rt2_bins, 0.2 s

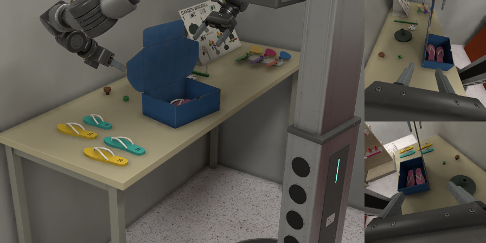R 518 -178 212, 0 81 -59, 100 -1 -1, 110. L 520 255 212, -1 -80 -60, -100 3 -2, 53. Base. Camera -846 1301 802, 65 -64 -42, -70 -71 1

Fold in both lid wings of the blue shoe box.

0 131 129 128 128 128 130 0 129 123 129 127 134 133 132 128 128 128
